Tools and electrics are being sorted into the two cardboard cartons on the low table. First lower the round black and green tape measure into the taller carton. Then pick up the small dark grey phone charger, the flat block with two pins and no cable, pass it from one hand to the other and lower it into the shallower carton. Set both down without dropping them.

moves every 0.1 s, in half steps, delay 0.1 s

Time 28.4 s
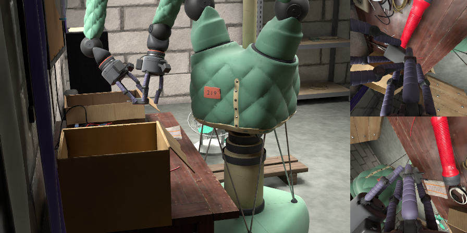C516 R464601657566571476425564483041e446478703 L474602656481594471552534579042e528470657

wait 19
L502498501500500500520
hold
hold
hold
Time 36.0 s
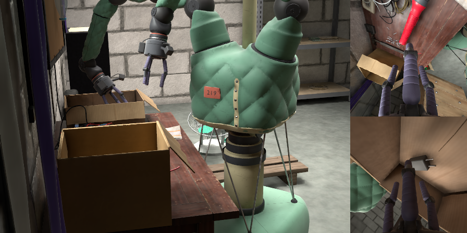C516 R437634752560574470434567533060e441514755 L476588660481594471552534579062e537460660

R503364500500500500500
R503376500
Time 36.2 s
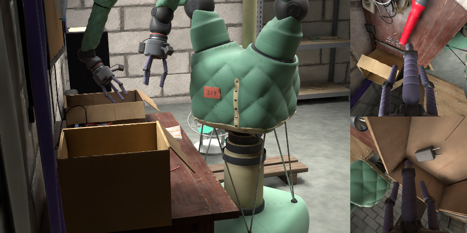C516 R437623752560575470433567533060e443504754 L476588660481594471552534579062e537460660

R503400500
R503430500
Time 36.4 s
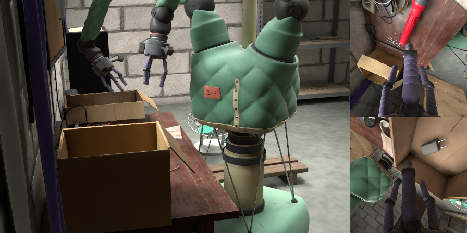C516 R437613752559575470433566534060e445495753 L476588660481594471552534579062e537460660

R503460500
R502480501
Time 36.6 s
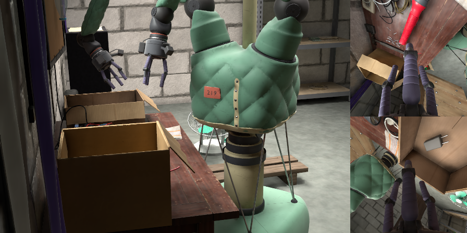C516 R437607752560575470433567534060e448489752 L476588660481594471552534579062e537460660

hold
hold
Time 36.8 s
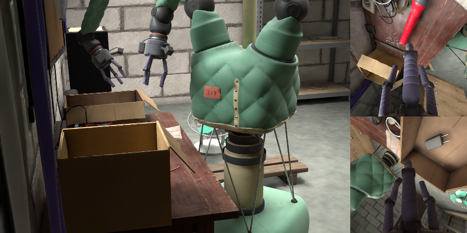C516 R437607752560574470433567533060e448489752 L476588660481594471552534579062e537460660

hold
hold
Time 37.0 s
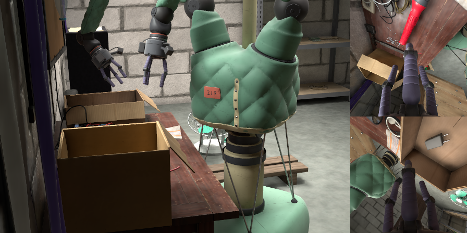C516 R437606752560574470434567533060e448489752 L476588660481594472552534579062e537460660

hold
hold
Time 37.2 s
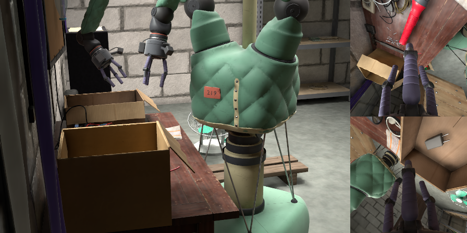C516 R437606752560574470434567533060e448489752 L476588660481594472552534579062e537460660

hold
hold
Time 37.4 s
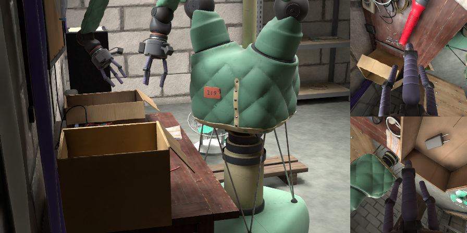C516 R437606752560574470434567533060e448489752 L476588660481594472552534579062e537460660

hold
hold
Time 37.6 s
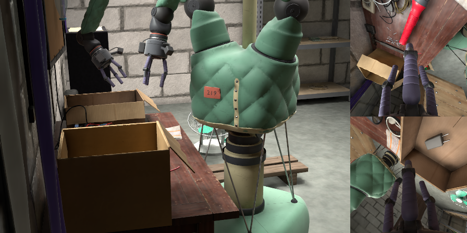C516 R437606752560574470434567533060e448489752 L476588660481594472552534579062e537460660

done
